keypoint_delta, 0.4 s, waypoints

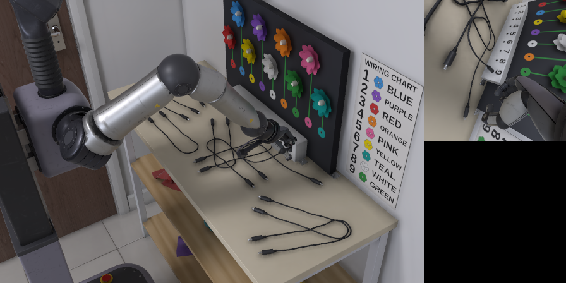R 173 927 1109, 60 78 -21, 16 14 98, 13, tips 14 22 91, 14 57 92, 5 36 62, -9 34 55. Base. Camera 1013, -3 62 79, 100 6 0

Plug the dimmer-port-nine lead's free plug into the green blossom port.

R567504495467506467499495464t500500500i500500500m500500500r500500500 B500500500
